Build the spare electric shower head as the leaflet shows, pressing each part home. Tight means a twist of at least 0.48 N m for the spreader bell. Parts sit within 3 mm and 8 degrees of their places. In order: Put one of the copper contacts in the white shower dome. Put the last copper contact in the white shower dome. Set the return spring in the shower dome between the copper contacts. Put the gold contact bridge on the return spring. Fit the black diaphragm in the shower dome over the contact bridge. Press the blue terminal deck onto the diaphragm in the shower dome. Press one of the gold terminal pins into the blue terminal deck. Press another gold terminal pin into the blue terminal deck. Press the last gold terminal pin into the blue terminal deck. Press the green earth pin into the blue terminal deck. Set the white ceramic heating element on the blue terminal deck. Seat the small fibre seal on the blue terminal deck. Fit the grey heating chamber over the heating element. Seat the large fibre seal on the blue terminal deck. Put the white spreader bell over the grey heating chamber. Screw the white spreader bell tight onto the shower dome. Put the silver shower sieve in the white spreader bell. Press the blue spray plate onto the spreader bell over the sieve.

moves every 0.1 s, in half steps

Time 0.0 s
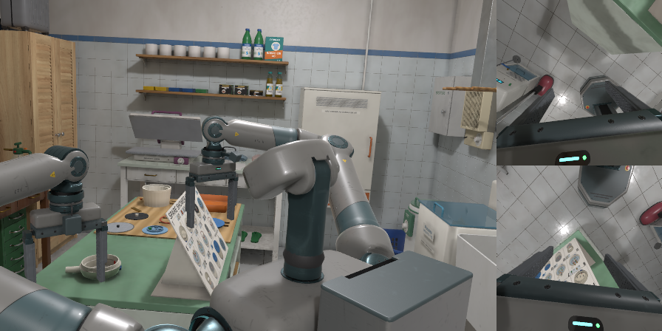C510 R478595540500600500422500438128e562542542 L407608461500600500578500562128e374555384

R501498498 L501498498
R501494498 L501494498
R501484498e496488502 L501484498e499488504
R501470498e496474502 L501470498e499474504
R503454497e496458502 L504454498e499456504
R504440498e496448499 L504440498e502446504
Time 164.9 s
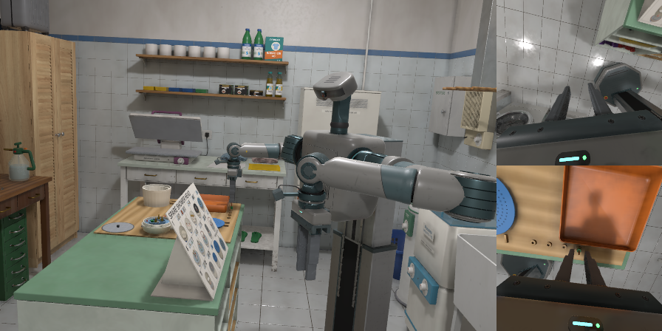C510 R490645777501600500508500600025e575575782 L540611495500600500472500596044e619548464

R500540500e499518497
R502538501
R502534501
R503530499
hold
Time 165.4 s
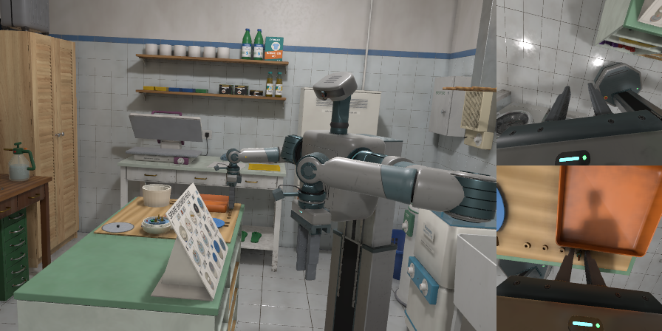C510 R490652777501600500508500600025e574577781 L540611495500600500472500596044e619548464

hold
R502502501
hold
R502500501499500502475
hold
R503498499
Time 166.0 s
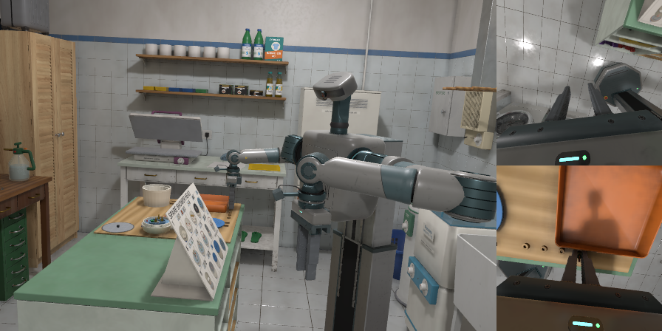C510 R490653777500600500508500600010e574578781 L540611495500600500472500596044e619548464

hold
hold
hold
R502488501
R502474501
R499452497e496488503
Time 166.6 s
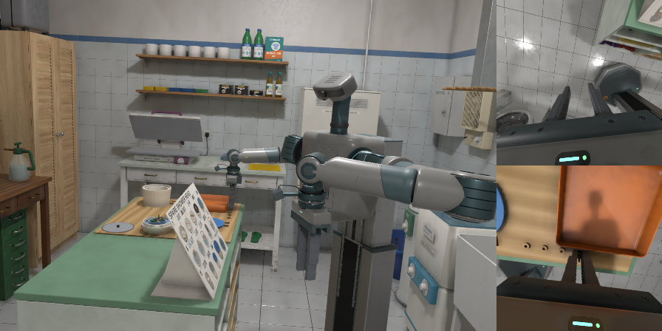C510 R490651777500600500508500600010e575577781 L540611495500600500472500596044e619548464

R492436489e488482505
R470428468e466484509
R447430442e434482512
R424444421e404482514
R412462405e387486512
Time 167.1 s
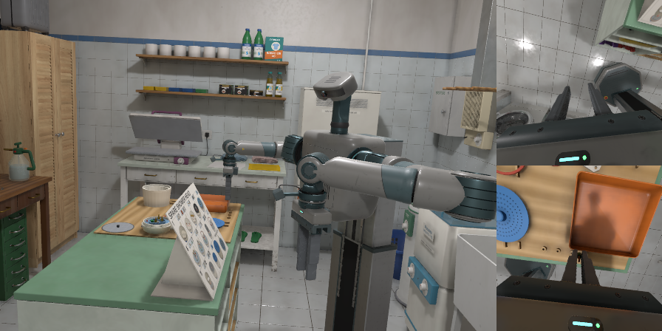C510 R483639770500600500508500600010e567574783 L541611495500600500472500596044e619548464

R404476399500500500500e375486508
R404484396e368482502
R404488396e364476495
R404490396e363474488
R404490396e361470480
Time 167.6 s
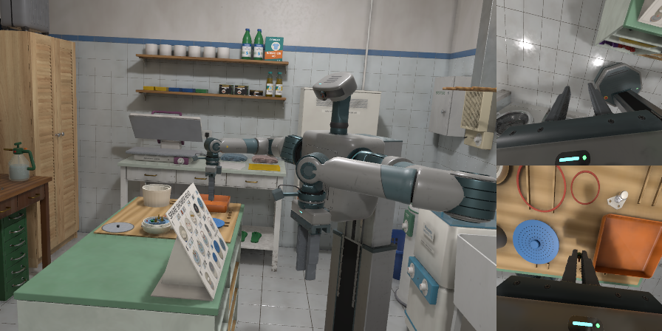C510 R463635749501600500508500600010e540570784 L540611495500600500472500596044e619548464

R404490396e362468474
R404490396
R404490394
R404490396
R403490394499502502500
